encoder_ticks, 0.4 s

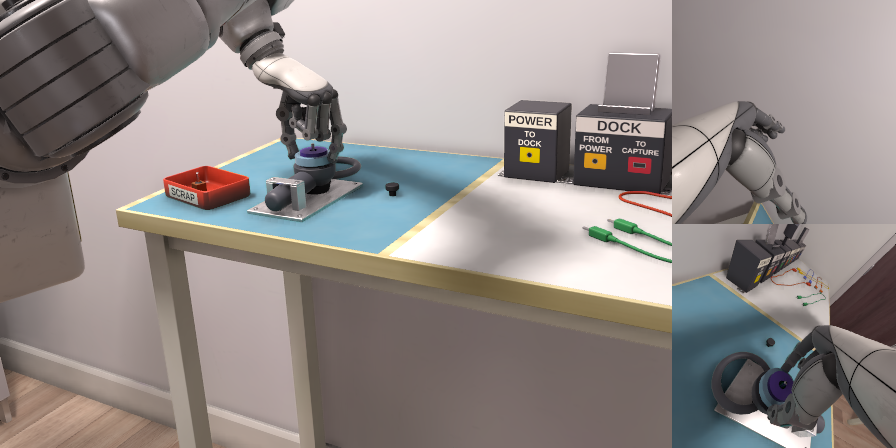R joints 111 13 -98 75 -83 101 -31, 543 77 867, 0 0 -100, 32 -95 0, 32, tips 13 16 134, 17 82 136, 7 48 68, -11 47 60. L joints -11 43 73 126 -100 69 -90, 386 531 1107, 84 -54 4, -54 -83 17, 104, tips 9 10 133, 25 -112 135, 6 -113 135, -11 -113 131. Torso joints 569. Base. Camera -121 -846 1185, 56 75 -36, 78 -62 -7
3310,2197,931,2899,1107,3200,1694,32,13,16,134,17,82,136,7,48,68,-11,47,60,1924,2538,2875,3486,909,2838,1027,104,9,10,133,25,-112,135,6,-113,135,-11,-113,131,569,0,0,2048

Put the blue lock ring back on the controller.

3285,2147,842,2685,1409,3271,2032,17,14,32,132,18,66,133,7,48,68,-11,47,60,1924,2539,2875,3486,910,2839,1027,104,9,10,133,25,-112,135,6,-113,135,-11,-113,131,569,0,0,2048
